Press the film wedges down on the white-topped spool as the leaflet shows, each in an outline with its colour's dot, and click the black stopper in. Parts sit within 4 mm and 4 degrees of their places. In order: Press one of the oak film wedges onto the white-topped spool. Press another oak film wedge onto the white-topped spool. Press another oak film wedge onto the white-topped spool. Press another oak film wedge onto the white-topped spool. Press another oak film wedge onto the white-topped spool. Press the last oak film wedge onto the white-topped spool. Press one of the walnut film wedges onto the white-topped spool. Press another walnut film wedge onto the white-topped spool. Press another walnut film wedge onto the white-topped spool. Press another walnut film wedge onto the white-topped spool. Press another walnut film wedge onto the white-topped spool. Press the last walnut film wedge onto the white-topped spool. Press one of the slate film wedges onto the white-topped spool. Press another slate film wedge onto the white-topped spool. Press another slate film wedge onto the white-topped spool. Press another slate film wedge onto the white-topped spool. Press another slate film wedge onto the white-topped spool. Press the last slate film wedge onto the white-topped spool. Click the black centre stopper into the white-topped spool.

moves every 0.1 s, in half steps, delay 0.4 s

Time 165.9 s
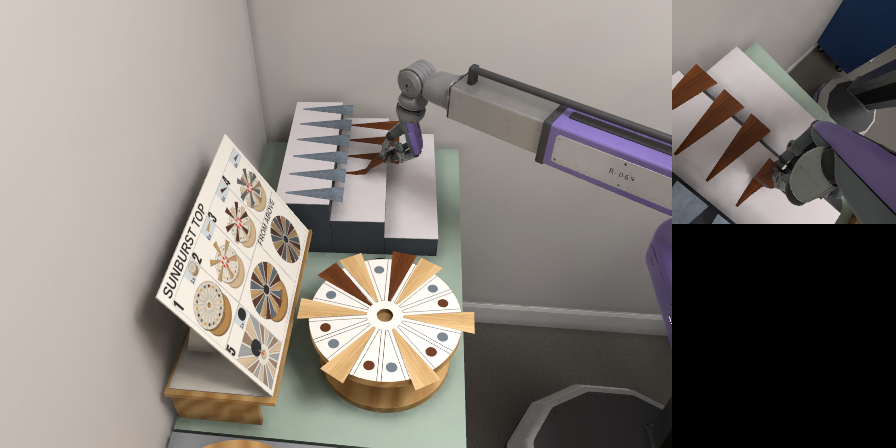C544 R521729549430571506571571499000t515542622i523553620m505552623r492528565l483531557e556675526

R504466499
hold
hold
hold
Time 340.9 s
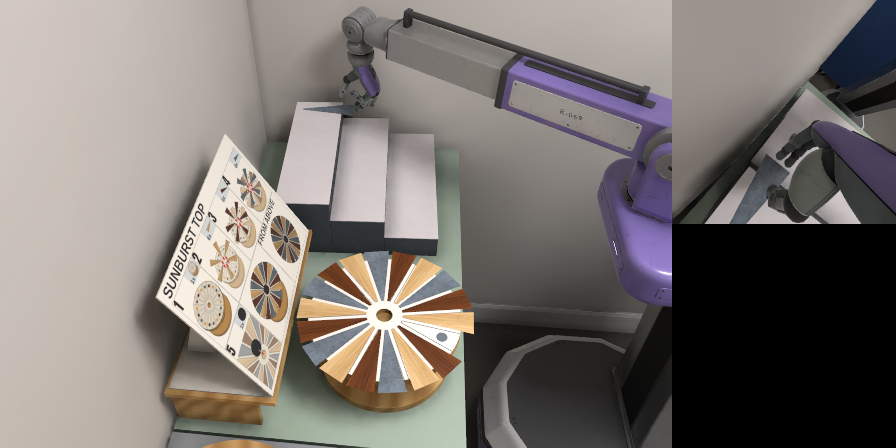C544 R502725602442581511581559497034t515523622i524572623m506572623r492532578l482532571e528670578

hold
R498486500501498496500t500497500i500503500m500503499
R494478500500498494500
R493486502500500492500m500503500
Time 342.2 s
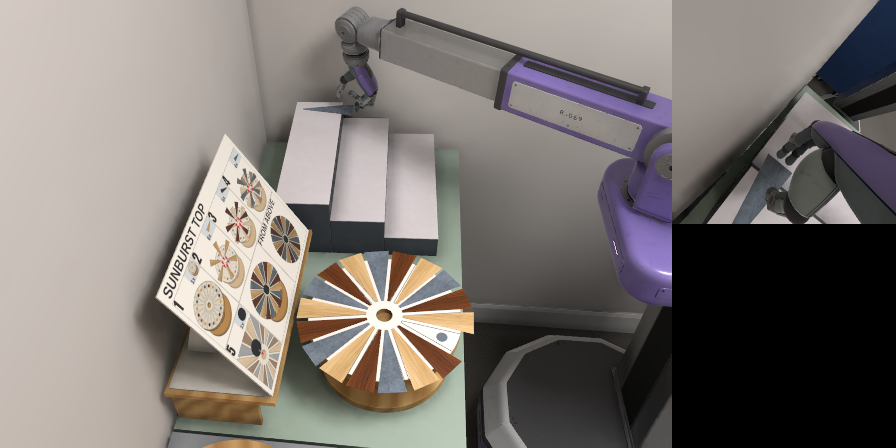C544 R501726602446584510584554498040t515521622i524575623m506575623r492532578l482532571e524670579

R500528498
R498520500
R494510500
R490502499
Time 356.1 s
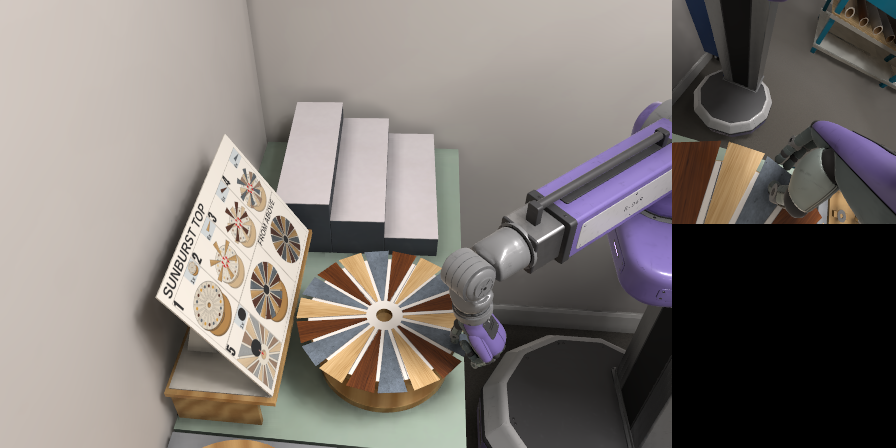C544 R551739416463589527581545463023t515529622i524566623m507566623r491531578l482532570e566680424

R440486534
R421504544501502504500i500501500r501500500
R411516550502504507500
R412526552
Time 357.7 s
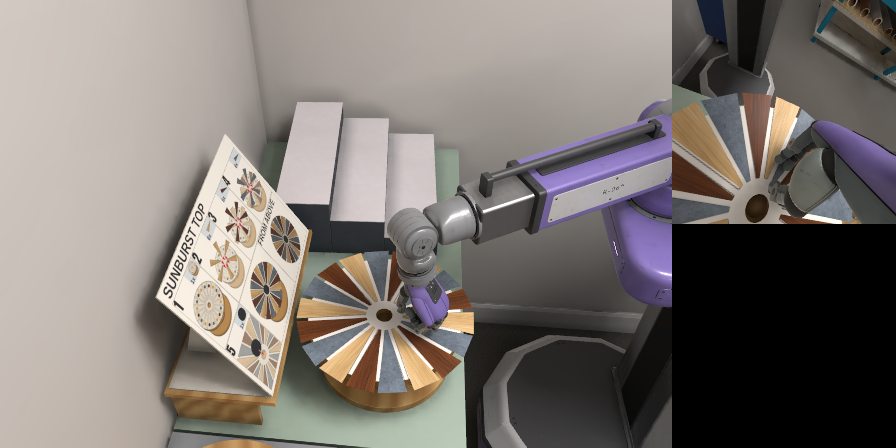C544 R527734431458588523578548459022t515529622i524567623m506566623r492532579l482532571e549676437

R531484475
R528494478i501505500
R515510491i500499499
R502514500i499497499
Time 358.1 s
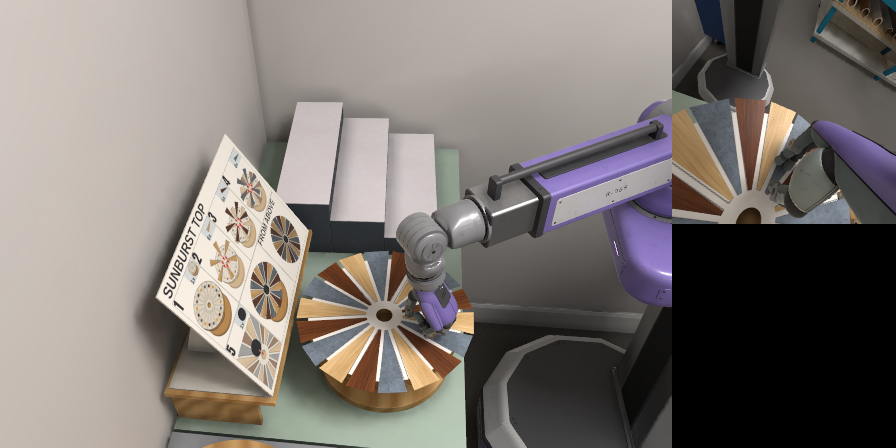C544 R530735429458588523577548459021t515529622i523564623m506565623r492532579l482532571e551677436

R502506500
R516492494
R531484485
R526494488
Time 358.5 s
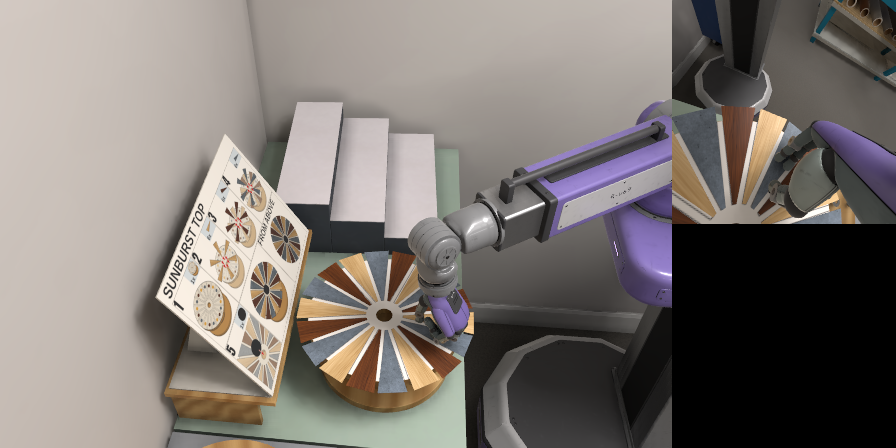C544 R534735425458588523577548459023t515529622i524567623m506566623r492532579l482532571e555677433

R513510497
R501514502
hold
hold
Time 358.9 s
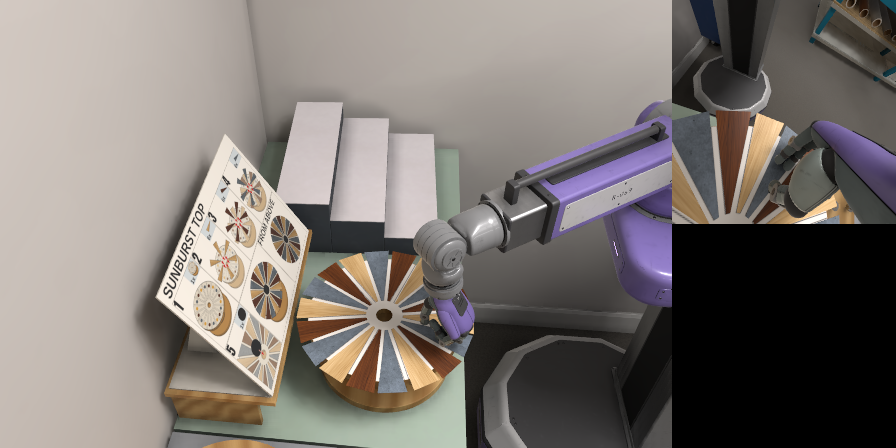C544 R537734424458588523577548459022t515529622i523566623m506566623r492532579l482532571e558676432

R498490501i501502501
R498478501i501503501m500502501
R500464502
R501458502i500499500
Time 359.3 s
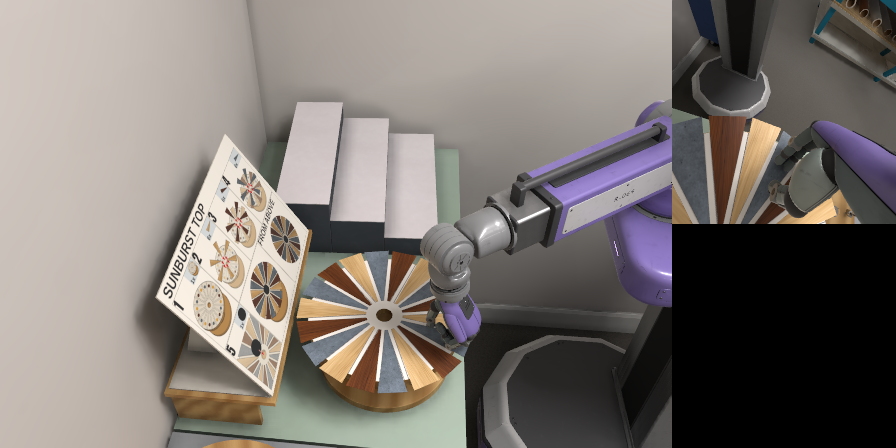C544 R539735423458588523578548459021t515529622i523564622m506565622r492532579l482532571e559677431

R501464502i500499500
R501476502m500499500
hold
hold
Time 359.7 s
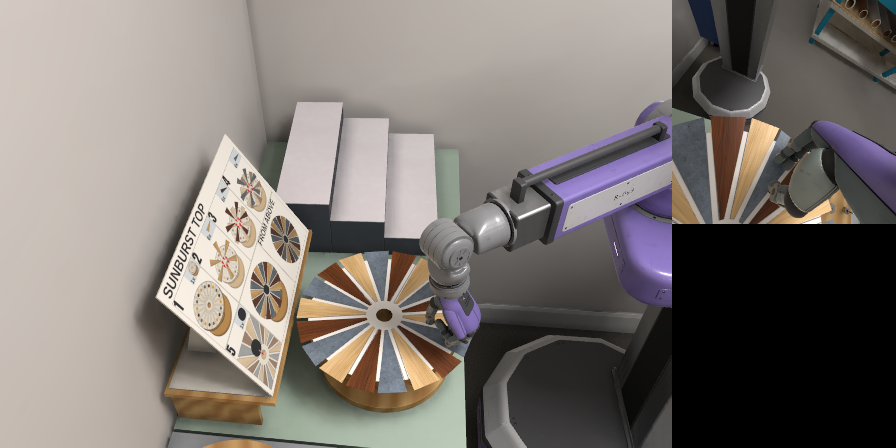C544 R538732423458588523578548459023t515529622i524567623m506566623r492532579l482532571e559674431

hold
B500501500
B498509500
R500498500 B496522500
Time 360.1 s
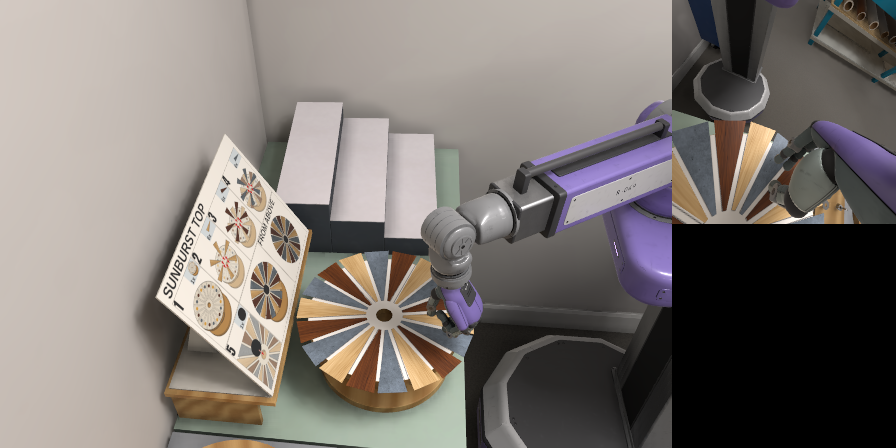C544 R539726423458588523577548459022t515529622i524566623m506566623r492532579l482532571e559670431

R501498496 B495532500
B494533500
B495524500
B498511500
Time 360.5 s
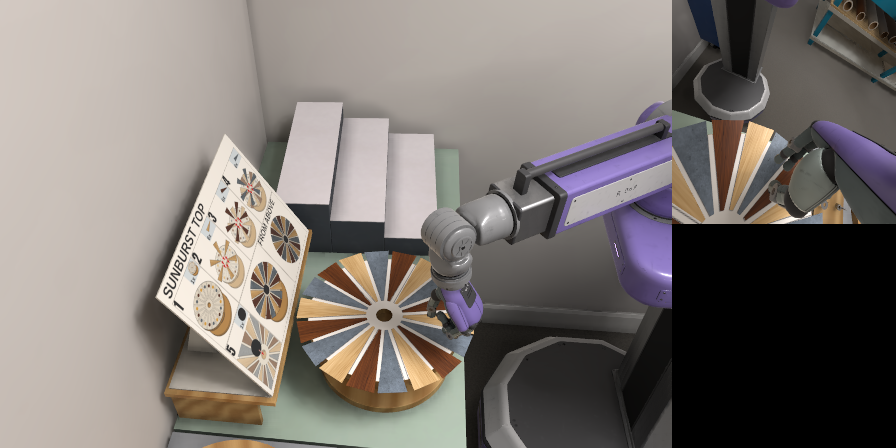C544 R539726421458588523577548459022t515529622i524566623m506566623r492532579l482532571e559670430

hold
hold
hold
hold
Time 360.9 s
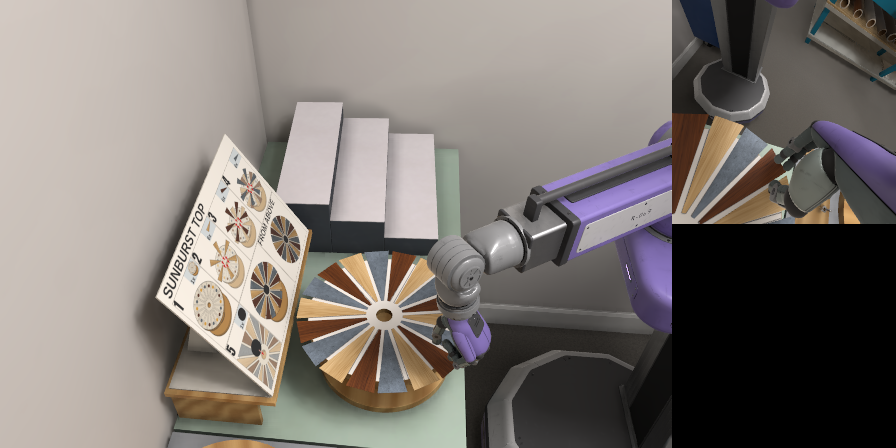C544 R539726407457587523577548459022t515529622i524566623m506566623r492532579l482532571e560670417

hold
hold
R500498508500502500500
R489496534498510500500t500496501i500504500m500504500
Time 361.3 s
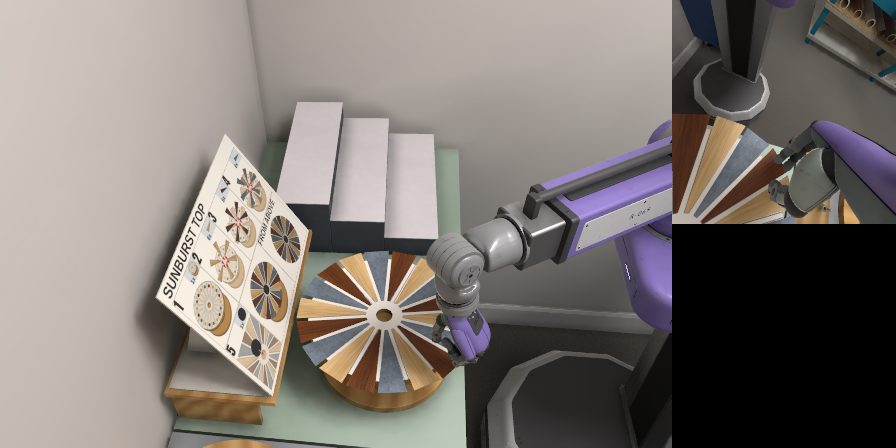C544 R539726408458588523577548459022t515529622i524566623m506566623r492532579l482532571e560670417

R479496567495522497500t500493501i500507500m500507500
R466494601489548493500t500490500i500510499m500510499
R456494623484572492500t500489500i500510500m500511500
R453492635479590493500t500489500i500511500m500511500
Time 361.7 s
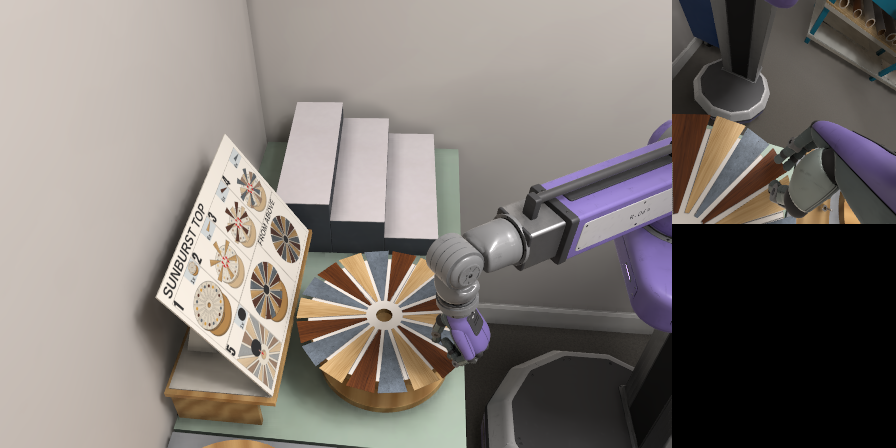C544 R539726409458588523577548458022t515529622i524566623m506566623r492532579l482532571e559670417

R453494637477598494500t500489500i500511500m500511500
R455494635475602500500t500491500i500508500m500508500
R455496635474604504500
R459496636477604511500
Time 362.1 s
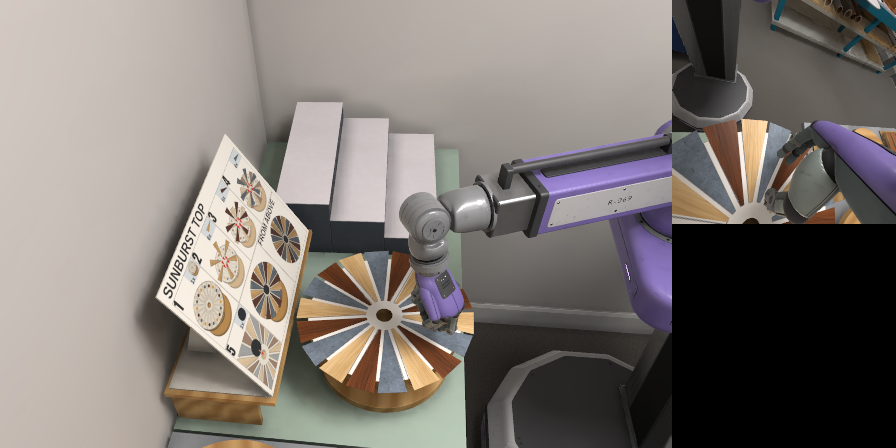C544 R532726430472592529558540429046t515518622i524578623m506578623r492532579l482532571e552670435

R459498638478606513500
R461500637483602518500
R461504637486598521500
R461510637490590522500
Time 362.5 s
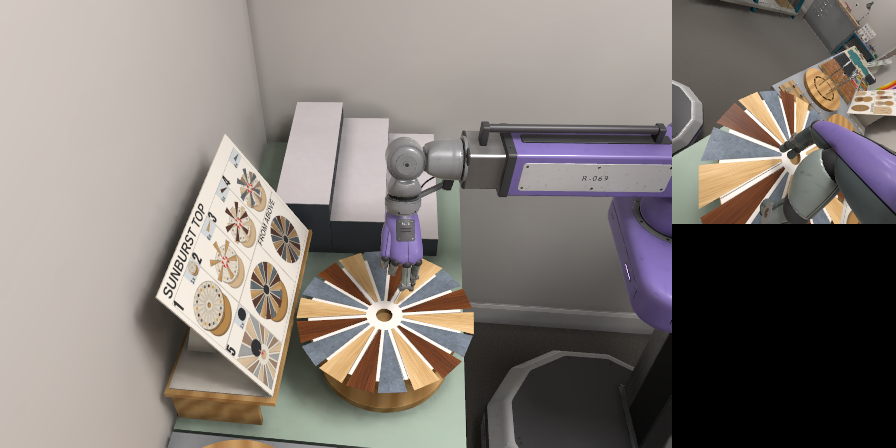C544 R523725456492597524495523403065t515508622i524588623m506588623r492532579l482532571e549670467

R466520625495578519500
R481554582498550514500
R498588531502522507500
R509602496503506503500
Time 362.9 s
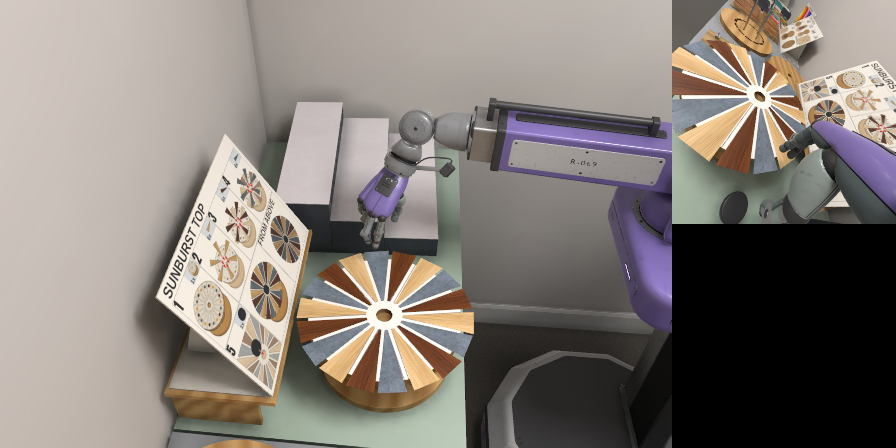C544 R515726484495599515431507428066t515507622i524588623m506588623r492532579l482532571e557673490

R513598483
R513582481
R512568485
R509546490
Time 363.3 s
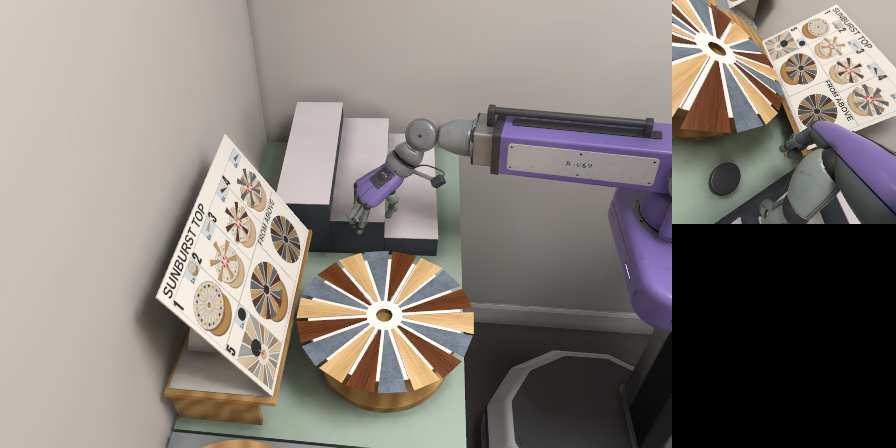C544 R511738497492599514412500452066t515507622i524588623m506588623r492532579l482532571e561683499

R505526495
R503510497
hold
hold
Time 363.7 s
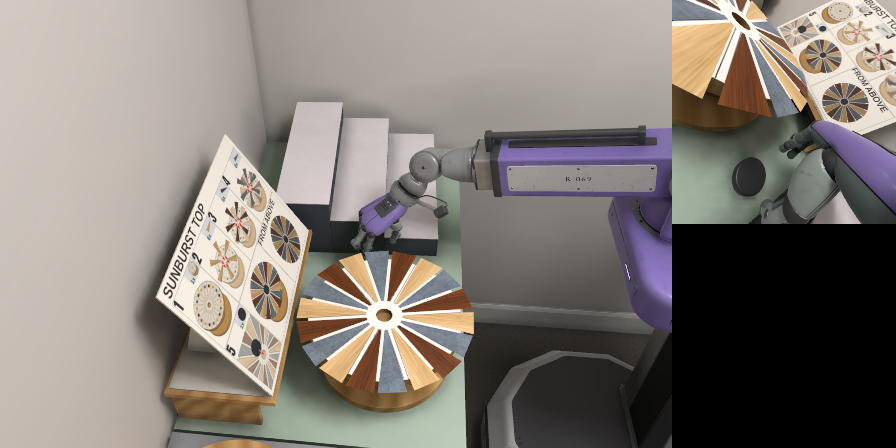C544 R514754494492599515412500452066t515507622i524588623m506588623r492532579l482532571e564697496

hold
R503506497
R506514493
R508524492
R508530494
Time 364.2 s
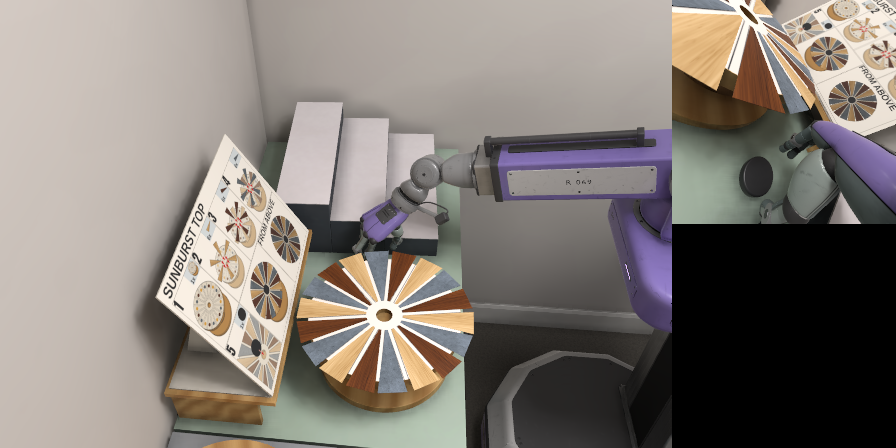C544 R514756494492598515412500452066t515507622i524588623m506588623r492532579l482532571e564700495

R505532495
R504530499
R502522500
R502516500
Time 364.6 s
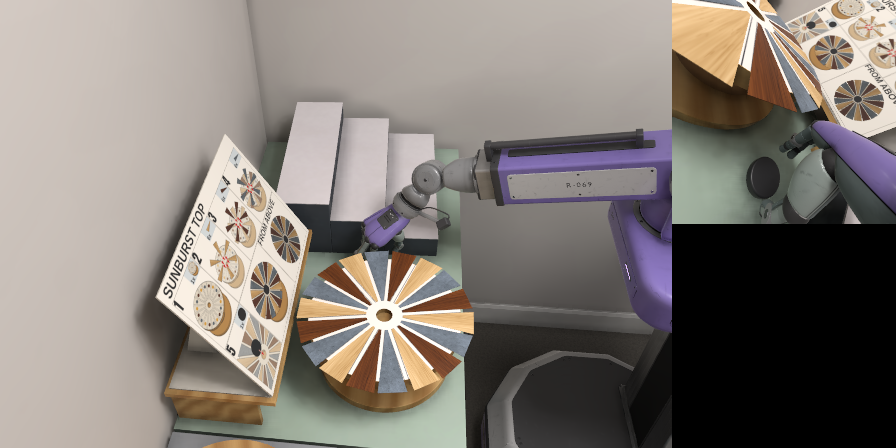C544 R515760492492598515412500452066t515507622i524588623m506588623r492532579l482532571e565702494

hold
hold
hold
Rt500505500m500497500
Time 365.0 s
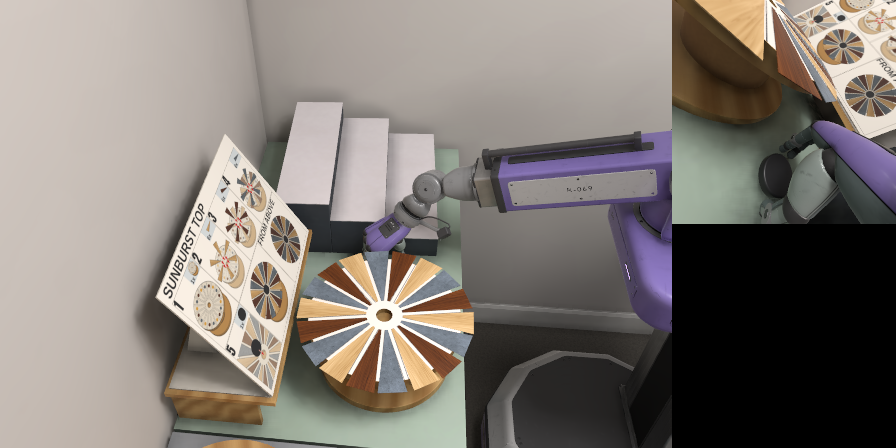C544 R516766492492598515412500452066t515507622i524588623m506588623r492532579l482532571e565707494

Rt500506500i500498500m500495500
Rm500495500
Ri500497500m500495500
Ri500497500m500495500
Rt500501500i500497500m500495500
Rt500497500i500497500m500499500
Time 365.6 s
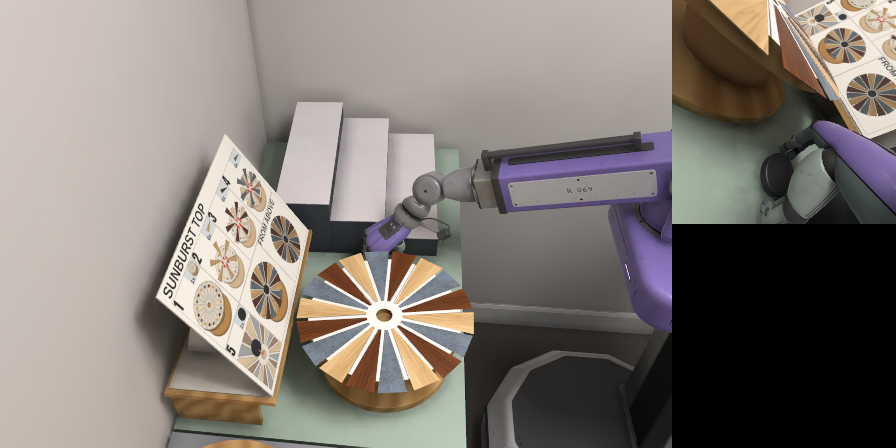C544 R516766492492598515412500452061t515511622i524587623m506585623r492532579l482532571e565708494

Ri500497500
Ri500497500
Ri500497500
Ri500497500
Ri500497500
